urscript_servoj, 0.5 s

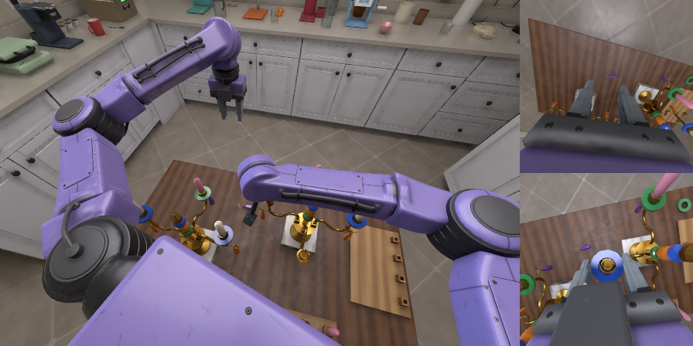R joints 92 -5 84 99 -82 -104 125, 396 153 300, 43 6 -90, 23 -97 4, 53. L joints 94 63 100 92 -41 -130 -85, 526 359 407, 0 0 -100, 32 -95 0, 42. Torso joints 824. Base. Head 29 54. Camera 114 35 810, 51 28 -81, 48 -88 0
servoj([1.6099, -0.0934, 1.4579, 1.7215, -1.4309, -1.8178, 2.1843]) # right
rq_move(111) # right
servoj([1.6360, 1.0980, 1.7532, 1.5995, -0.7099, -2.2755, -1.4831]) # left
rq_move(142) # left
set_torso([0.824])
set_base([0.000, 0.000, 0.0000])
set_head([0.4983, 0.9481])

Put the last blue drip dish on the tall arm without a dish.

servoj([1.5961, -0.0933, 1.4368, 1.7214, -1.4592, -1.7958, 2.1827]) # right
rq_move(138) # right
set_base([0.000, 0.000, 0.0002])
set_head([0.4966, 0.9479])
